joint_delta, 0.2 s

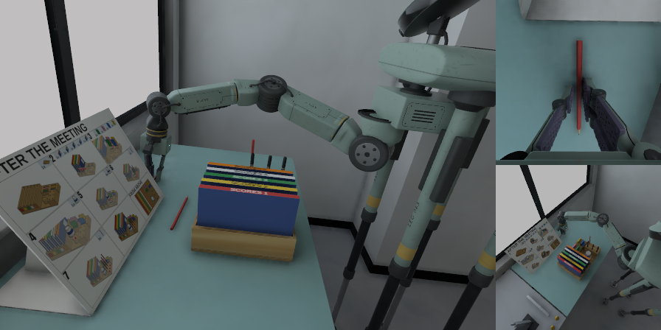R joints 32 109 -114 62 -64 75 -66, 897 -42 799, 8 0 -100, 100 -1 8, 16. Torso joints 575. Base. Camera 585 822 1269, 0 -91 -41, -99 -5 10

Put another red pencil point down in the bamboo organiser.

R501497499502498497496484
